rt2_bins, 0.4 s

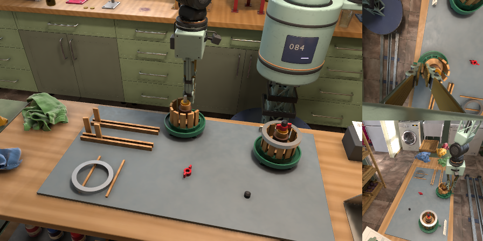R 523 -402 117, 0 0 -100, 100 0 0, 14. Camera 1368 -293 687, -77 -12 -62, -17 99 1

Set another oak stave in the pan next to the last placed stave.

0 133 119 173 128 128 126 223
